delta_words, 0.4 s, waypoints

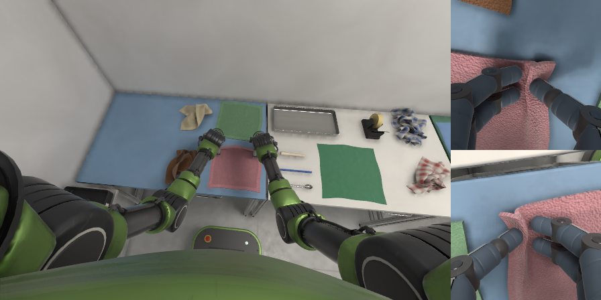R 162 934 465, 0 100 1, -12 1 -99, 7, tips 0 -11 145, 12 13 146, -12 13 146. L -43 934 480, 0 100 1, 9 -1 100, 7, tips 0 12 145, 12 -12 146, -12 -12 146. Base. Head 6 63. Camera 1753, 0 89 45, 100 0 0

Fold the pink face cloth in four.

R down 3 near 5 tipaway 0 close 7t500502500i500494500m500494500 L left 1 down 3 near 6 tipaway 0 close 7t500499500i500507500m500507500 B500500500 E501500
